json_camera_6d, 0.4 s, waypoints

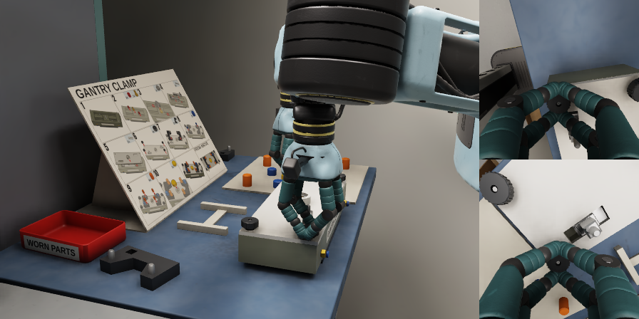R 112 20 1038, 0 96 26, -82 15 -55, 0, tips 20 -3 129, 19 4 130, -19 2 129, -19 -4 130. L 106 101 745, 0 96 27, -87 -13 47, 0, tips 19 4 130, 19 -5 130, -19 -6 130, -19 4 130. Base. Camera 370, 0 -96 -26
{"right": {"position": [0.112, 0.020, 1.038], "rotation": [0.571, 0.217, -0.792, -0.821, 0.150, -0.551], "gripper": 0.000, "thumb": [0.020, -0.003, 0.129], "index": [0.019, 0.004, 0.130], "middle": [-0.019, 0.002, 0.129], "ring": [-0.019, -0.004, 0.130]}, "left": {"position": [0.106, 0.101, 0.745], "rotation": [-0.487, 0.233, -0.841, -0.873, -0.127, 0.471], "gripper": 0.000, "thumb": [0.019, 0.004, 0.130], "index": [0.019, -0.005, 0.130], "middle": [-0.019, -0.006, 0.130], "ring": [-0.019, 0.004, 0.130]}, "base": [0.000, 0.000, 0.000]}

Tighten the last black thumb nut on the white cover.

{"right": {"position": [0.113, 0.019, 1.039], "rotation": [0.104, 0.262, -0.959, -0.995, 0.028, -0.100], "gripper": 0.000, "thumb": [0.019, 0.013, 0.120], "index": [0.019, -0.022, 0.113], "middle": [-0.019, -0.023, 0.112], "ring": [-0.019, 0.022, 0.112]}, "left": {"position": [0.106, 0.100, 0.744], "rotation": [-0.801, 0.158, -0.578, -0.599, -0.213, 0.772], "gripper": 0.000, "thumb": [0.018, -0.014, 0.119], "index": [0.019, 0.023, 0.110], "middle": [-0.019, 0.023, 0.111], "ring": [-0.019, -0.024, 0.110]}, "base": [0.000, 0.000, 0.000]}
